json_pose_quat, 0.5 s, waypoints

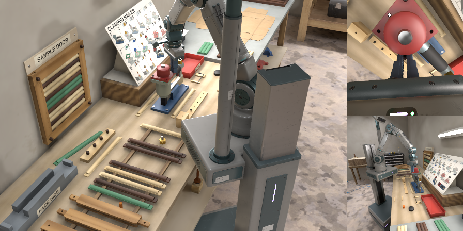R 495 140 190, 0 0 -100, 99 14 0, 7. Base. Camera -1114 654 1179, 77 -24 -59, -31 -95 -1
{"arm": {"position": [0.495, 0.140, 0.190], "rotation": [0.001, -0.654, -0.757, 0.000], "gripper": 0.007}, "base": [0.000, 0.000, 0.000]}

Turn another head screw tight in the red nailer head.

{"arm": {"position": [0.492, 0.141, 0.191], "rotation": [0.001, -0.880, -0.475, 0.000], "gripper": 0.022}}
